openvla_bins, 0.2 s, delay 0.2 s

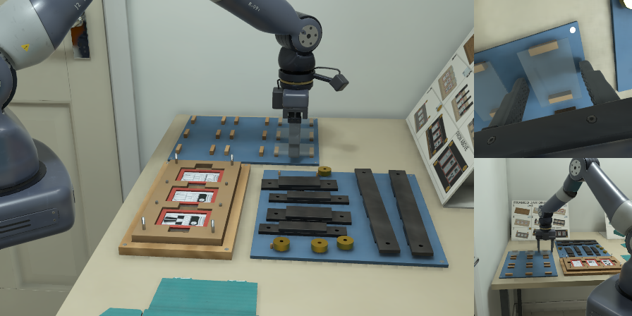R 114 -28 1205, 1 92 40, -11 40 -91, 64. Base. Camera 480, -2 -92 -40

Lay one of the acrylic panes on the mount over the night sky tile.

128 128 128 128 128 127 119 128 128 128
